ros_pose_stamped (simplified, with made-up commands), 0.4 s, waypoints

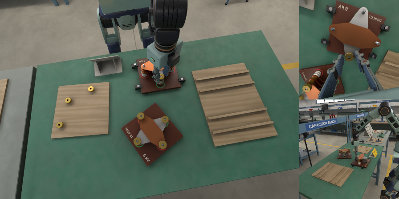R 498 115 103, 0 -1 -100, -53 85 -1, 37. Base. Camera 766 32 602, -33 3 -94, 17 98 -3
pose: {position: {x: 0.4976, y: 0.1148, z: 0.1031}, orientation: {x: -0.273, y: 0.962, z: -0.005, w: 0.001}}
gripper: {position: 0.0375}
base: {forward: 0.0000, left: 0.0000, turn_left: 0.000}

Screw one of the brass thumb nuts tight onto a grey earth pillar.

pose: {position: {x: 0.4976, y: 0.1144, z: 0.1026}, orientation: {x: -0.682, y: 0.731, z: -0.002, w: 0.000}}
gripper: {position: 0.0366}
base: {forward: 0.0000, left: 0.0002, turn_left: 0.000}
